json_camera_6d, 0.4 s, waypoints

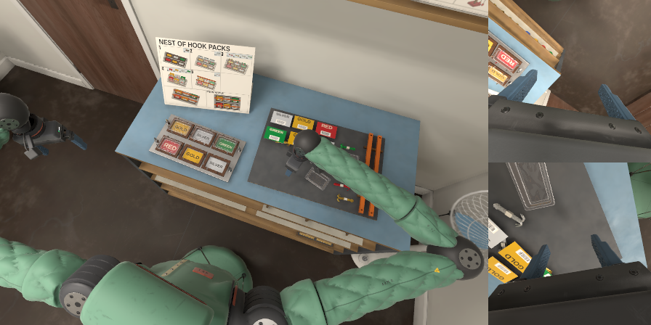R 201 13 967, -2 37 93, -59 75 -31, 74. L -582 -46 772, -2 37 93, -98 16 -8, 110. Base. Camera 1000, 2 -37 -93
{"right": {"position": [0.201, 0.013, 0.967], "rotation": [0.810, 0.550, -0.204, -0.587, 0.748, -0.309], "gripper": 0.074}, "left": {"position": [-0.582, -0.046, 0.772], "rotation": [0.174, 0.915, -0.365, -0.985, 0.155, -0.079], "gripper": 0.110}, "base": [0.000, 0.000, 0.000]}

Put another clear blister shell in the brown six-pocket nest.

{"right": {"position": [0.311, 0.047, 0.980], "rotation": [0.784, 0.581, -0.220, -0.621, 0.726, -0.294], "gripper": 0.074}, "left": {"position": [-0.582, -0.046, 0.771], "rotation": [0.174, 0.915, -0.365, -0.985, 0.156, -0.079], "gripper": 0.110}, "base": [0.000, 0.000, -0.001]}
